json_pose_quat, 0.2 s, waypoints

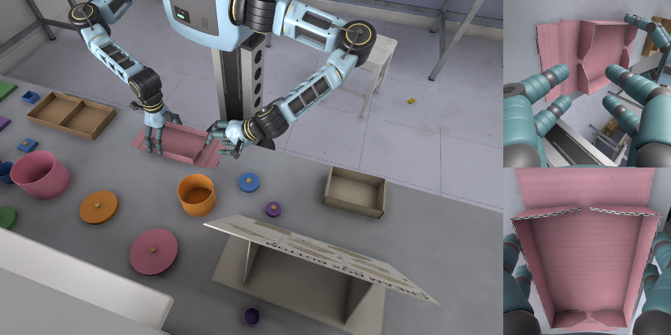R 417 77 29, 0 1 -100, -97 -24 0, 112, tips 19 -69 129, 19 67 129, -19 68 129, -19 -68 129. L 370 269 79, 21 -73 -65, 22 -61 76, 34, tips 19 25 131, 19 -25 131, -19 -25 131, -19 25 131. Base. Camera 790 680 781, -47 -32 -82, -56 83 -1
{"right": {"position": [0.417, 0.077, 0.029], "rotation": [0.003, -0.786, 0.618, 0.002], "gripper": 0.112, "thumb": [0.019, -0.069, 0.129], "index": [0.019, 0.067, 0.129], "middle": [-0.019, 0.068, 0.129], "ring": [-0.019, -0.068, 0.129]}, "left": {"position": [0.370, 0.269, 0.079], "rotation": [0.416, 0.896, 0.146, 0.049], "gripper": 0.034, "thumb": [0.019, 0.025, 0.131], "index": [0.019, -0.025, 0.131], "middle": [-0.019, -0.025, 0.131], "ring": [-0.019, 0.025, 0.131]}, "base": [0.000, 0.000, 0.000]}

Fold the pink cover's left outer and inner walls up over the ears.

{"right": {"position": [0.418, 0.073, 0.033], "rotation": [0.036, -0.784, 0.617, 0.047], "gripper": 0.106, "thumb": [0.019, -0.062, 0.133], "index": [0.019, 0.060, 0.133], "middle": [-0.019, 0.059, 0.133], "ring": [-0.019, -0.060, 0.133]}, "left": {"position": [0.369, 0.272, 0.076], "rotation": [0.426, 0.895, 0.123, 0.047], "gripper": 0.033, "thumb": [0.019, 0.024, 0.131]}, "base": [0.000, -0.001, 0.000]}
